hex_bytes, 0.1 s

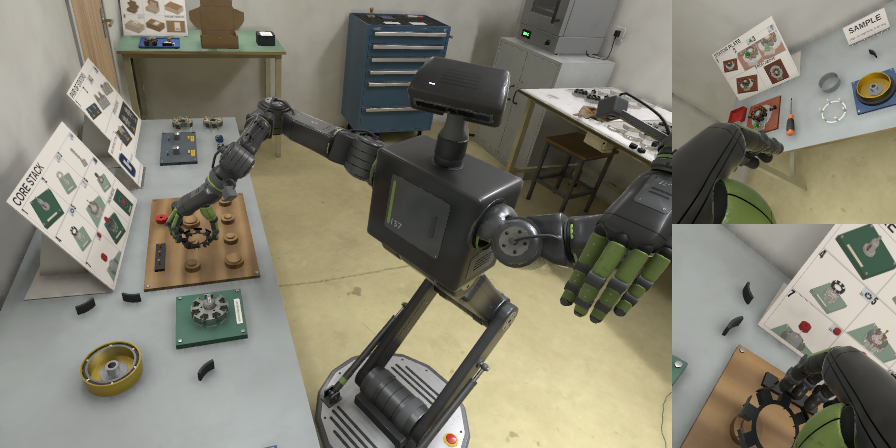R -294 672 900, -2 100 0, -98 -2 -20, 71, tips 15 3 125, 21 89 126, 4 89 125, -13 84 122, -27 86 109. L 337 336 411, 0 100 0, 76 0 65, 96, tips 15 12 123, 21 -106 124, 4 -106 125, -13 -107 122, -28 -104 102. Base. Camera 774, 4 56 83, 100 -7 0

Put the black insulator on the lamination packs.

9817CE7FA7F58057F16B1800800800800800800800800800800800800800800800800800800800800800000800800800800800800800800800800800800800800800800800800
